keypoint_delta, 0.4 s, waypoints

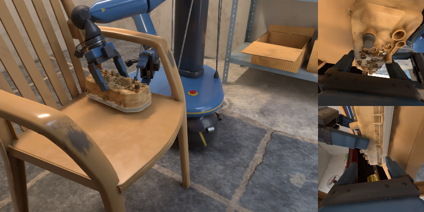R -61 404 864, -17 9 -98, 2 100 9, 83. L -150 398 821, 41 88 -25, 56 -3 83, 92. Camera 905, 0 52 86, 100 0 0

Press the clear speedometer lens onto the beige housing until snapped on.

R498499486514521499513487499 L504515511491503485504497504
